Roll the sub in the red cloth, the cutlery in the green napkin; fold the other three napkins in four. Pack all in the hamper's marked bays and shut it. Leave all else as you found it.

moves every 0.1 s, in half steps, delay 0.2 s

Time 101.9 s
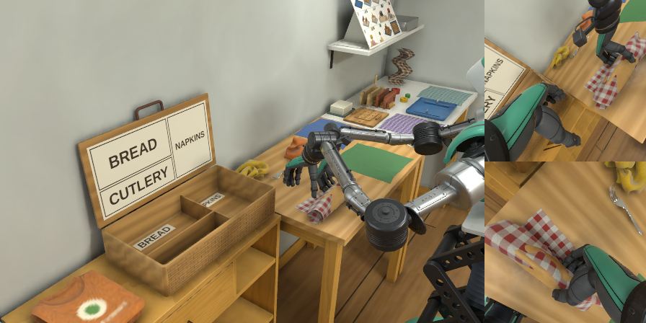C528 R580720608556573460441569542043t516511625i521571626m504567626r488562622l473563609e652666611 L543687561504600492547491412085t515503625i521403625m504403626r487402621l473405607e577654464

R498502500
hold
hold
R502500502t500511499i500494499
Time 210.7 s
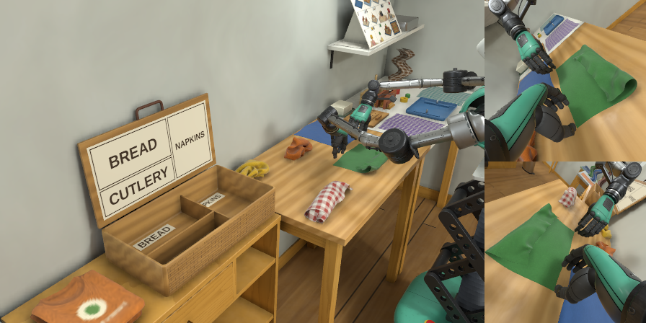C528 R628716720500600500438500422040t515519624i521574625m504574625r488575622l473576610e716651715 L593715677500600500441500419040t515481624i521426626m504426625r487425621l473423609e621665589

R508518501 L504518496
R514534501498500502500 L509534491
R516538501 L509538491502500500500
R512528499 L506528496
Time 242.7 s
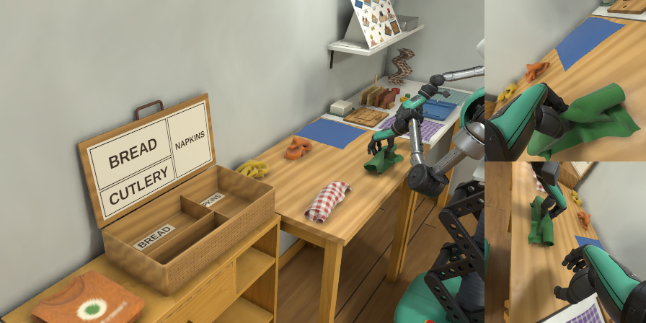C528 R680704721500600500403500476045t515516624i521577625m504577625r487577622l472579609e781633715 L637715678498600501581502441006t514474625i521452625m503453625r487451622l472423609e647693582

Ll500501500
Ll500501500
Ll500501500
Ll500501500
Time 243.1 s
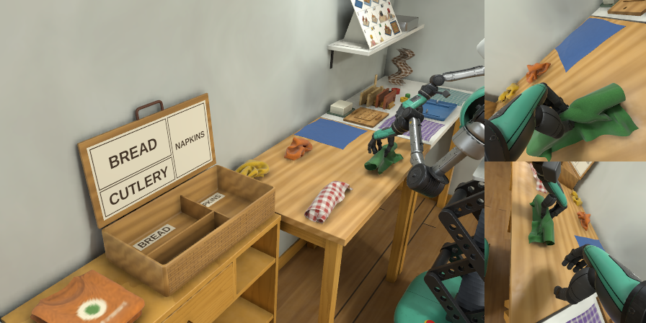C528 R680704721500600500403500476045t515516624i521577625m504577625r487577622l472579609e781633715 L637715678498600501581502441006t514474625i521452625m503453625r487451622l472424609e647693582

Ll500501500
Ll500501500
Ll500501500
Ll500501500
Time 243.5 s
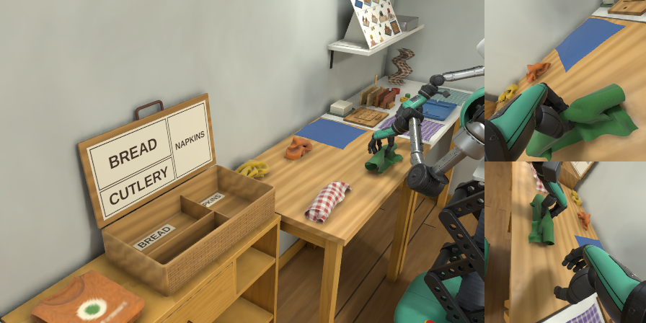C528 R680704721500600500403500476045t515516624i521577625m504577625r487577622l472579609e781633715 L637715678498600501581502441006t514474625i521452625m503453625r487451622l472425609e647693582

L484488503l500501500
L463472509l500501500
L447462510l501501500
L442462508l501501500
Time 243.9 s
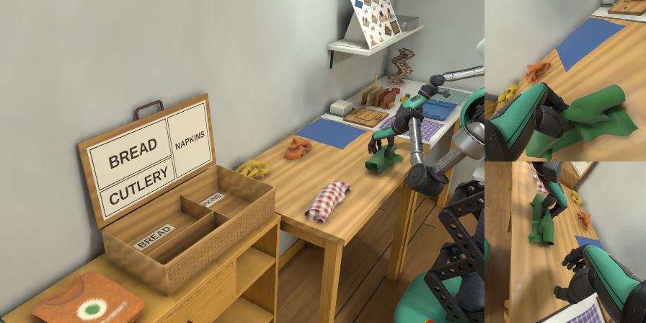C528 R680704721500600500403500476045t515516624i521577625m504577625r487577622l472579609e781633715 L633713679498600501581502441006t515474625i521452625m503453625r487451622l472427609e645692583

L440466504l500501500e466476506
L440466500e452466500
L438470499m501506497l500501500e452466496
L438474497e464474497
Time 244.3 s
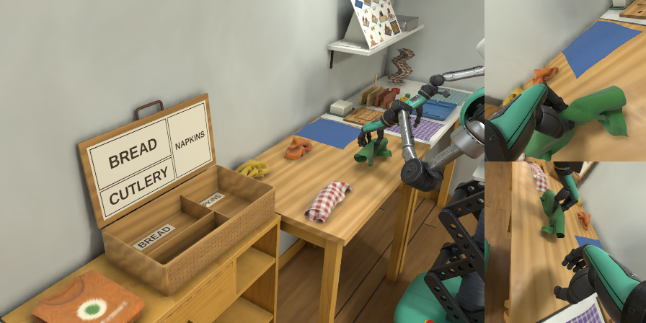C528 R680704721500600500403500476045t515516624i521577625m504577625r487577622l472579609e781633715 L621706680498600501581502441006t515474625i521452625m503453625r487451622l472428609e638687584

L437480495l500501500
L437486493l500501500
L437492491e491494493
L435496487l500501500
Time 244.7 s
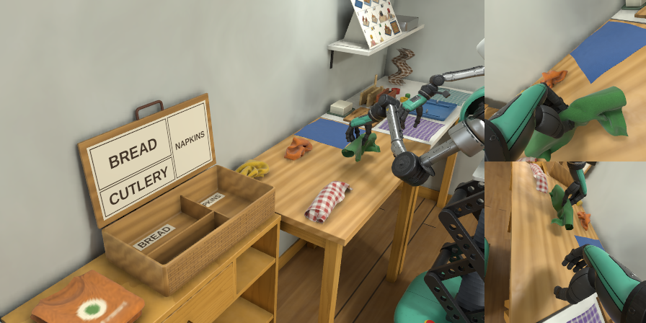C528 R680704721500600500403500476045t515516624i521577625m504577625r487577622l472579609e781633715 L608701679499600500581501441006t515474625i521452625m503453625r487451622l472429609e632682583

L431498483
L424498480l500501500
L422498476l500501500
L420498472
